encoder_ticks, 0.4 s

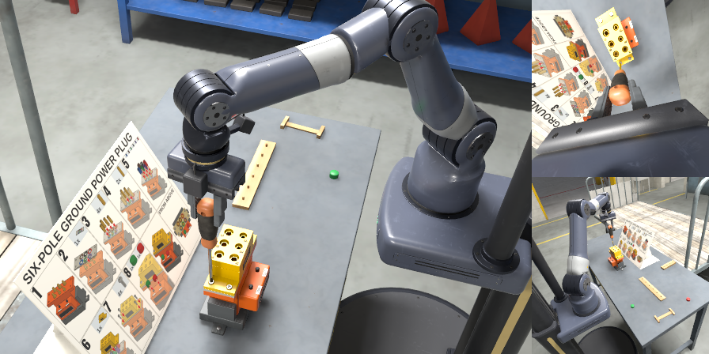R joints -46 42 49 0 89 145, 446 401 1127, 0 1 -100, -99 15 0, 31. Torso joints 541. Base. Camera 187 1100 1893, 17 -72 -68, -96 -27 4
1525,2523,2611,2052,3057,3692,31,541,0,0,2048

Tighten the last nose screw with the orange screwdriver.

1528,2522,2624,2054,3045,3901,21,541,0,0,2048
